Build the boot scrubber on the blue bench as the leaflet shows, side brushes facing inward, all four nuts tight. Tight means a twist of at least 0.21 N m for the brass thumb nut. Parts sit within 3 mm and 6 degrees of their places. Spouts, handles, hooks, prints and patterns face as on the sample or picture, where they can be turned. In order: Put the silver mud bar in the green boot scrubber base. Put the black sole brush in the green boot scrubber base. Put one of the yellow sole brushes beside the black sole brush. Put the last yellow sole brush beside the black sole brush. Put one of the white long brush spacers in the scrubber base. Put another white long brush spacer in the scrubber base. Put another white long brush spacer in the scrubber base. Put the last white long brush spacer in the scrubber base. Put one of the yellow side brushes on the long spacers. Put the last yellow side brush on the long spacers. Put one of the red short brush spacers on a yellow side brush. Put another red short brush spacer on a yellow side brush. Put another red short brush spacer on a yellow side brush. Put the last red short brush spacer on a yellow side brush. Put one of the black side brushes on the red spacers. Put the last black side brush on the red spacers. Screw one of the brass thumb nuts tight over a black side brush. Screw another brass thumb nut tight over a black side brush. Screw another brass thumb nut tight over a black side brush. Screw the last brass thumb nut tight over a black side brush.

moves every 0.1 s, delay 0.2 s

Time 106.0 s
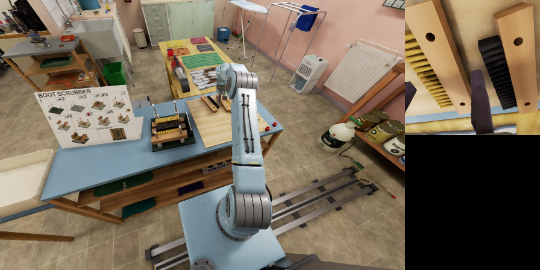C552 R532653447501600501406501467070e536576370 E481552

R501518504
R500514500
R501511501
R502506501
R502502501
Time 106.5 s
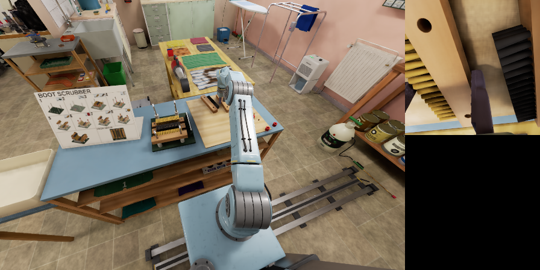C552 R534662453501600501406501467070e537588374 E481552

R502500500
hold
hold
R500499500500500500460
R500499500500500500460
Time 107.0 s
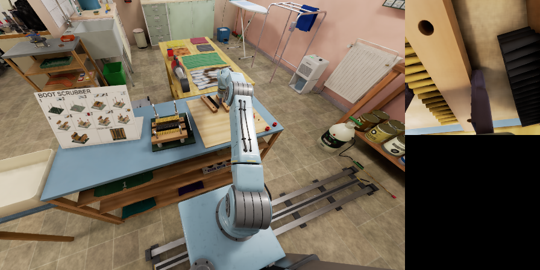C552 R535663453501600501406501467070e537589375 E481552

R500500500500500500460
R500500500500500500460
R500500500500500500490
R500500500500500500490
R500500500500500500490
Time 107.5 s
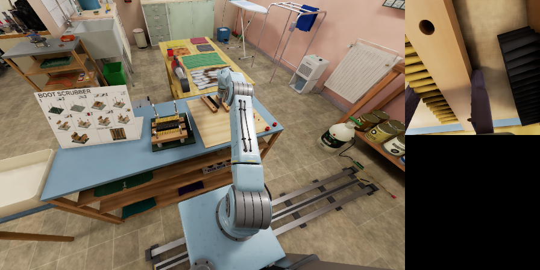C552 R535663453501600501406501467059e537589375 E481552

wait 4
R500491500
R499481500
R497467499500501500500
R492460497500504500500
R478461492500511500500
R464468487500519500500
